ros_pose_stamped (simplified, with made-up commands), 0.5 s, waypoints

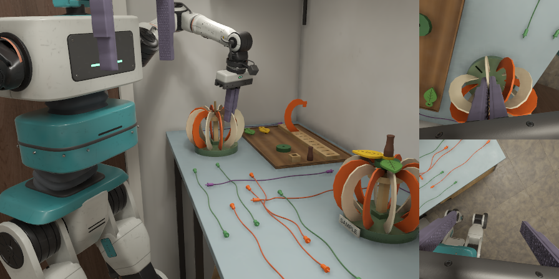R 397 -191 404, 0 0 -100, 0 -100 0, 128. L 220 481 132, -19 8 -98, -34 -94 -1, 3. Base. Camera 770 -661 459, -46 84 -30, 88 47 -2
right_pose: {position: {x: 0.3966, y: -0.1914, z: 0.4039}, orientation: {x: -1.000, y: 0.000, z: 0.000, w: 0.000}}
right_gripper: {position: 0.1280}
left_pose: {position: {x: 0.2201, y: 0.4815, z: 0.1318}, orientation: {x: -0.980, y: 0.172, z: 0.102, w: 0.021}}
left_gripper: {position: 0.0033}
base: {forward: 0.0000, left: 0.0000, turn_left: 0.000}

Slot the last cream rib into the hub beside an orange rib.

left_pose: {position: {x: 0.2209, y: 0.4811, z: 0.1235}, orientation: {x: -0.980, y: 0.172, z: 0.102, w: 0.021}}
left_gripper: {position: 0.0004}
